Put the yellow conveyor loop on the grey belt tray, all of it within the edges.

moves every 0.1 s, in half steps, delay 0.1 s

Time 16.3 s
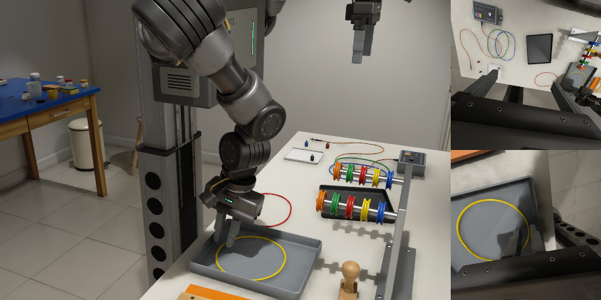C521 R499616437481598509412479542019e484500403 L582536505500600500455500411110e562444569

R499412502500500500524
R497400501
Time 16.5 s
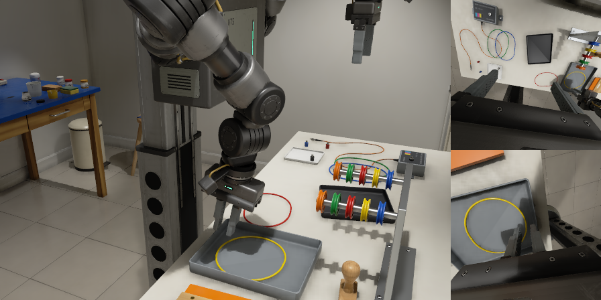C521 R499607437482598509412480542034e480493404 L582536506500600500455500411110e562444569

R499398502499500502529
R500408500
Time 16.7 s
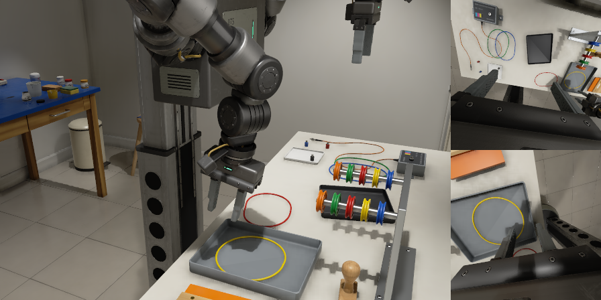C521 R499596437482598509412480542057e475485407 L582536506500600500455500411110e562444569

R500430500499500502513
R500454500
